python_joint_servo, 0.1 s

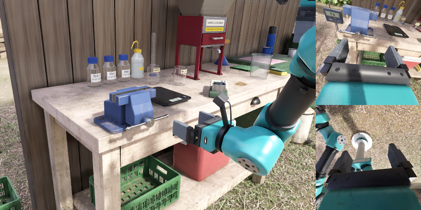R joints -12 24 82 -20 79 16, 621 -286 1190, 0 0 -100, 0 -100 0, 94. L joints -27 62 89 32 -66 -35, 781 -43 958, 100 4 1, 4 -100 0, 94. Camera 375 429 1230, 71 -62 -34, -64 -76 4
right.servo_j([-0.201, 0.415, 1.434, -0.349, 1.378, 0.284])
right.gripper.move(0.094)
left.servo_j([-0.473, 1.077, 1.562, 0.559, -1.153, -0.607])
left.gripper.move(0.094)

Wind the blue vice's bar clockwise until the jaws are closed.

finish()
